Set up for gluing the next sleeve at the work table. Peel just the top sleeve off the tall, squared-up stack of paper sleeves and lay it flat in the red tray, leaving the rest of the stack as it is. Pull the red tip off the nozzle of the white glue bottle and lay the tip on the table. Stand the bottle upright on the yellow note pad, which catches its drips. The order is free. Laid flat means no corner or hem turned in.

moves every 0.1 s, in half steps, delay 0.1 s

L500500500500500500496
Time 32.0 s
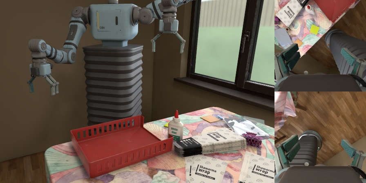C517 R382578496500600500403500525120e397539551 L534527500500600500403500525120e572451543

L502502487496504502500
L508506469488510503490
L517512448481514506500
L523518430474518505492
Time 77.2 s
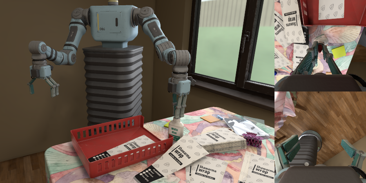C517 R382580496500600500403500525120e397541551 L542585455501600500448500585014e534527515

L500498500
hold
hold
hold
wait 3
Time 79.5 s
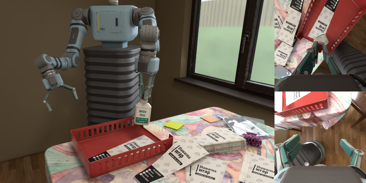C517 R414588482548583471419530449113e400546557 L502563448494600504409493541013e511518504

R544494485469482482500 L416500499503468500500
R539490484469486482500 L416500502503470500500
R539488484468486483500 L409500504503468500500
R538486483468488483497 L410500507501468498500
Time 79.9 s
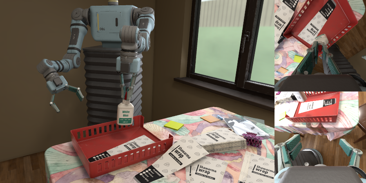C517 R423587479562568461430526434113e401547560 L484563448494600505402493518013e499514504

R533484482466492482500 L410498513500470497500
R530482483465496484500 L409496514500470497500
R525482484464498485500 L410496517500472497500
R520480483462502487500 L410496520498472496500
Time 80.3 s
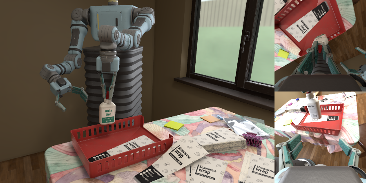C517 R429583475571550450436516425110e402549562 L464563451497600504400497496013e486510506

R512480481464506488500 L412494524496472495500
R507482480464510488497 L412492527495472496500
R500486483470512490500 L428490523497478498500
R498490489479510494500 L447492520497484498500
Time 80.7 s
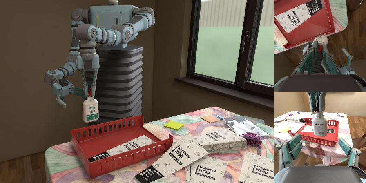C517 R431580471571532437433504426107e403550564 L448562456500600501402500479013e477507508

R498494493488506496500 L470494513
L490498503499498502500
R500500500
hold
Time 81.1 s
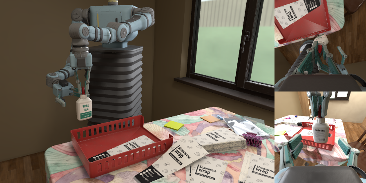C517 R431579470569526433430500428107e404551566 L443561458500600500404500473013e473504510

hold
hold
R514498488500500500497
R529498474499500502492
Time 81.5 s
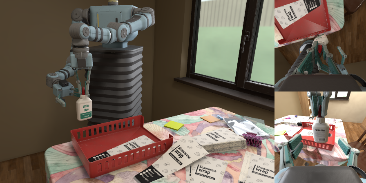C517 R431579470569526433430500428107e404551566 L443561458500600500404500473013e473504510

R542500461
R548500453500502500490
R545500456
R534498468502500501500
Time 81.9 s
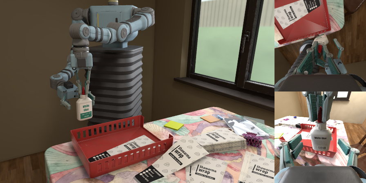C517 R441579460569525432430500429097e409545556 L443561458500600500404500473013e473504510

R518498483
R506498495
R500500500
R500500500500500500461
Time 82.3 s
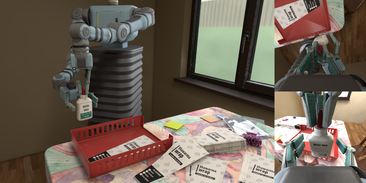C517 R443579458569526433430500428097e410543553 L443561458500600500404500473013e473504510

hold
hold
hold
hold
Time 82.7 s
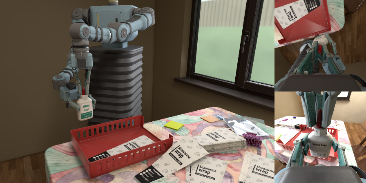C517 R443579458569526433430500428064e410543552 L443561458500600500404500473013e473504510

hold
hold
R500498500500500500490
hold
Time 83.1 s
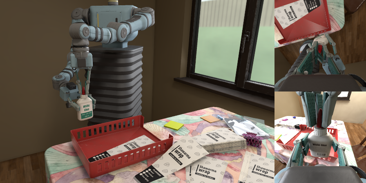C517 R443579458569526432430500428064e410543552 L443561458500600500404500473013e473504510

hold
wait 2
L499494502
L499488502
R500502503 L499482502
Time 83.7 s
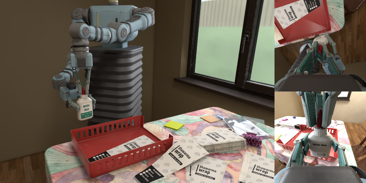C517 R443579458569525432430500428064e410543553 L443561458500600500404500473013e473504510

L499478502
L500474500
L500476500
L502470501
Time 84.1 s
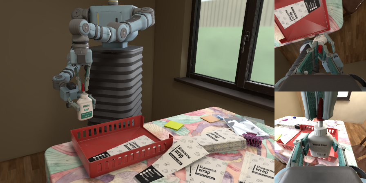C517 R443579458569526432430500428064e410543553 L443557458500600500404500473013e473503510

L502466501
L502478501
hold
L499500502
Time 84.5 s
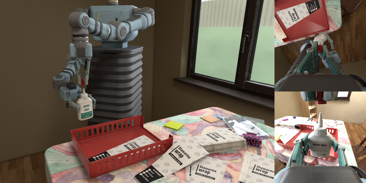C517 R443579458569526432430500428064e410543553 L443551458500600500404500473013e473502510

hold
R500500500500500500506 L503500500
L515504496502506501500
R500498500 L530512493504512505500
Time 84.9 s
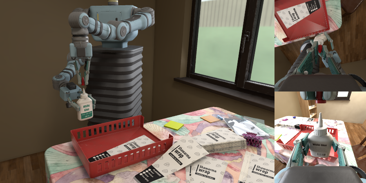C517 R443579458569526433430500428064e410543553 L444552458500600501403500475013e473503509

L551538488504520508500
L567562488503526510500
L578572489503528510500
L580570493502528507500
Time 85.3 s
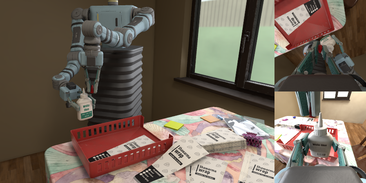C517 R443579458569526433430500428064e410543553 L455561455494600504401494489013e480510508

L583570500499530504500
L585566504496530505500
L587564508496532505500
L589560512496532502500
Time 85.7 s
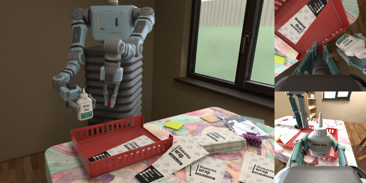C517 R443579458569526433430500428064e410543553 L475577456490599505402489515013e496525511

L591556516496532499500
L593552520496534499500
L593548522496536499500
L592544524494536498500
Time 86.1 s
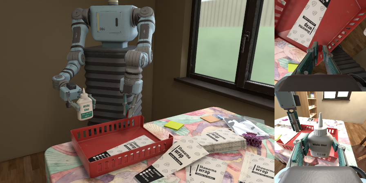C517 R443579458569526433430500428064e410543553 L495589459490599504409489539013e509534516

L590538527494536495500
L587532530494536495500
L582526531496536495500
L576522532498536493500
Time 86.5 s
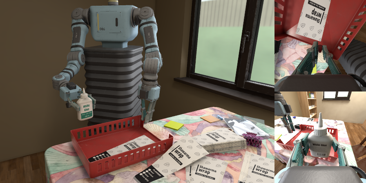C517 R443579458569526433430500428064e410543553 L513596465494600502422494563013e523540524

L572518531498536493500
L570518533498536493500
L563526530498534493500
L552538527499532494500
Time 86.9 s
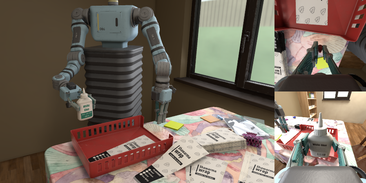C517 R443579458569526433430500428064e410543553 L528601472498600500442499581013e533542532

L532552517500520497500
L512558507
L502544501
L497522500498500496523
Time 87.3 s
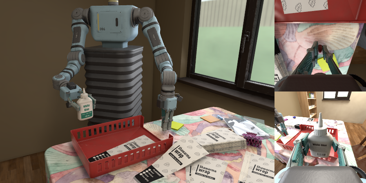C517 R443579458569526432430500428064e410543553 L533611474499600501449499586013e534543533

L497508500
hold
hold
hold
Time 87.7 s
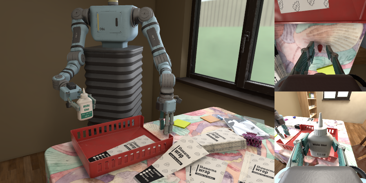C517 R443579458569526433430500428064e410543553 L532612474501600500450500586036e533544533

hold
L500472500
L498442499
L502422494495498496500
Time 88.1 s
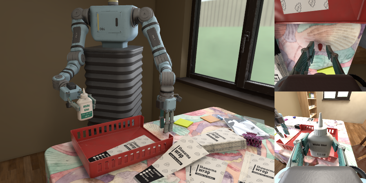C517 R443579458569526433430500428064e410543553 L532606474501600500449501586036e535543534

L502418487489498494500
L504440478480498487500
L506470472473498482496
L507488468470498480500
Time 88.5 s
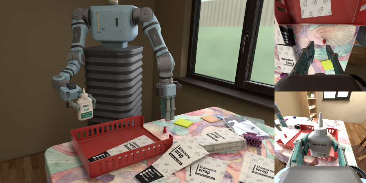C517 R443579458569526433430500428064e410543553 L533594470510599486449517584034e537544537

L505494466468498479496
L505498466467498480500
L507498468466498479500
L507496468467496478500
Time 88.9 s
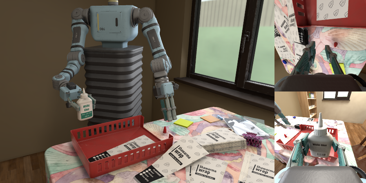C517 R443579458569526433430500428064e410543553 L535593462524590464452543576030e533548542

L506498469467496478496
L506498469466498479500
L507496468464498478500
L507496468467496478500
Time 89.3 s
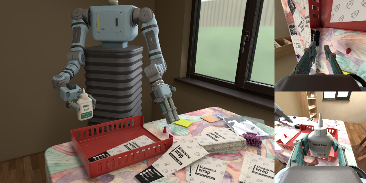C517 R443579458569526432430500428064e410543553 L536593456538575445459567562026e527551546

L507498468467496478496
L508502466467498478500
L509508464468498479500
L509518472480500487500
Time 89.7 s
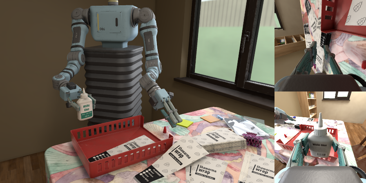C517 R443579458569526432430500428064e410543553 L539593448550553432469585544022e520553546

L506524482
L504518491
hold
hold
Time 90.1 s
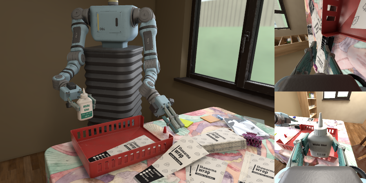C517 R443579458569526433430500428064e410543553 L540597445551550430471587541022e519552543

hold
L506508492504504495500
L513516482507508490500
L517518478506506492500
L517516478
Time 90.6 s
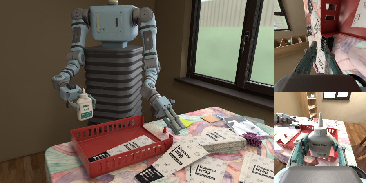C517 R443579458569526432430500428064e410543553 L541599444551550430475587544022e519551541

L516514479
L512512484
L506506492
hold
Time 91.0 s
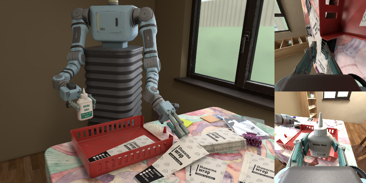C517 R443579458569526432430500428064e410543553 L544602439551550430477586545022e519547534

L500500500
hold
hold
L501500498
L502498497500500500478
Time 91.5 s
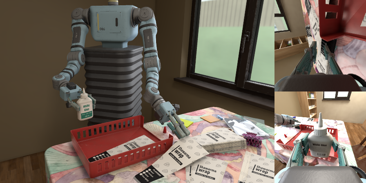C517 R443579458569526433430500428064e410543553 L545602439551550430477586545022e519547533

hold
hold
hold
L500498500
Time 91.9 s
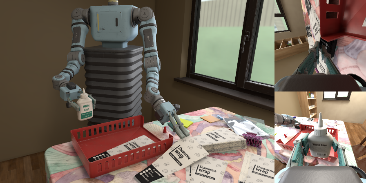C517 R443579458569526433430500428064e410543553 L545602438551550430477586545002e519547533

L503486500498502499500
L507470500497502498500
L517460508494502495500
L529454512489504494500
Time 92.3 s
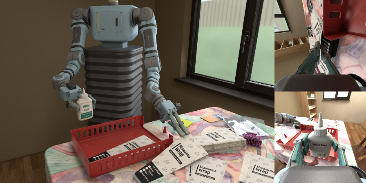C517 R443579458569526433430500428064e410543553 L546598438550549429478587544002e522548536

L544462521489504494500
L558472529492506494500
L565480534492506494500
L565486534492504494500
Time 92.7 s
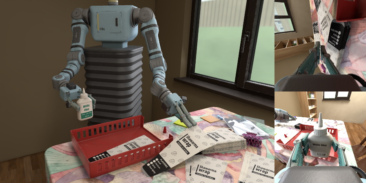C517 R443579458569526433430500428064e410543553 L554591442549543424482590540002e530550543

L565490534494504495500
L565492534495504496500
L562496534497504498500
L559498534498504499500
